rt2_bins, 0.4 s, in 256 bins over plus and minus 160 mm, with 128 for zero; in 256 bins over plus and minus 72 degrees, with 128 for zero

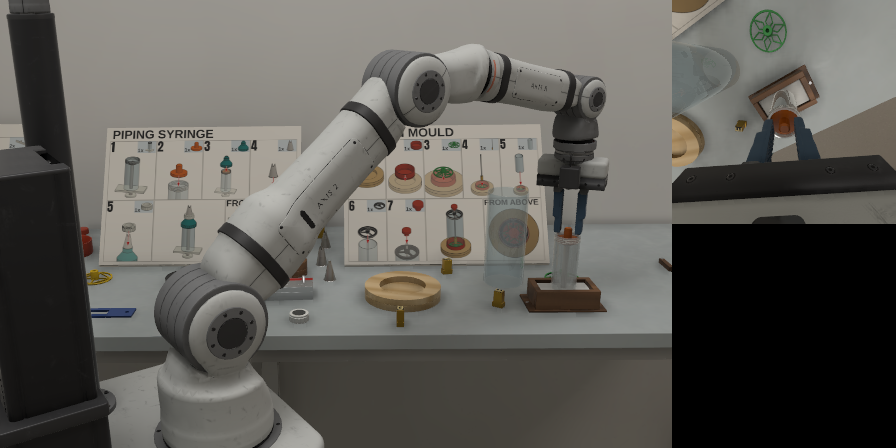R 739 21 1007, 1 0 -100, 54 -84 1, 24. Base. Camera -260 -798 1405, 51 81 -30, 84 -54 -1

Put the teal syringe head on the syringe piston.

0 124 130 141 128 128 131 200 128 128 128
